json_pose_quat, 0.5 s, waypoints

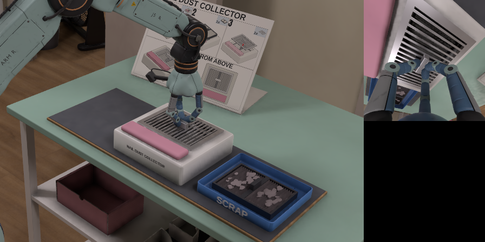R 537 -171 898, 1 -1 -100, 100 -1 1, 7, tips 0 -17 145, 6 6 142, -6 6 142. Base. Camera -545 -1011 1701, 68 53 -51, 65 -76 7
{"arm": {"position": [0.537, -0.171, 0.898], "rotation": [0.008, 0.710, 0.704, 0.001], "gripper": 0.007, "thumb": [0.000, -0.017, 0.145], "index": [0.006, 0.006, 0.142], "middle": [-0.006, 0.006, 0.142]}, "base": [0.000, 0.000, 0.000]}

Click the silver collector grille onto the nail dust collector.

{"arm": {"position": [0.537, -0.172, 0.881], "rotation": [0.007, 0.710, 0.704, 0.000], "gripper": 0.026, "thumb": [0.000, 0.016, 0.125], "index": [-0.021, -0.012, 0.115], "middle": [0.020, -0.012, 0.116]}}
